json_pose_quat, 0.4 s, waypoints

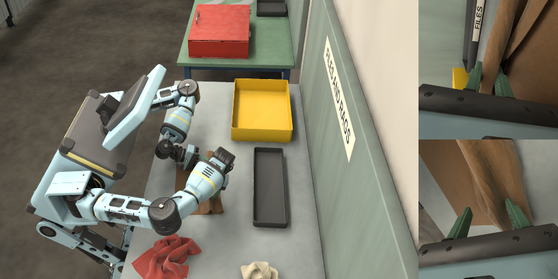R 506 -84 40, -33 -1 -94, 94 0 -33, 63. L 511 81 42, 92 0 -38, -38 0 -92, 24. Base. Camera 650 -1172 1276, -8 75 -65, 100 9 -3
{"right": {"position": [0.506, -0.084, 0.040], "rotation": [0.117, -0.696, -0.698, 0.124], "gripper": 0.063}, "left": {"position": [0.511, 0.081, 0.042], "rotation": [0.395, -0.588, 0.589, -0.390], "gripper": 0.024}, "base": [0.000, 0.000, 0.000]}

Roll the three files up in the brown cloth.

{"right": {"position": [0.508, -0.085, 0.052], "rotation": [0.105, -0.697, -0.700, 0.109], "gripper": 0.064}, "left": {"position": [0.512, 0.081, 0.043], "rotation": [0.372, -0.602, 0.604, -0.366], "gripper": 0.018}}
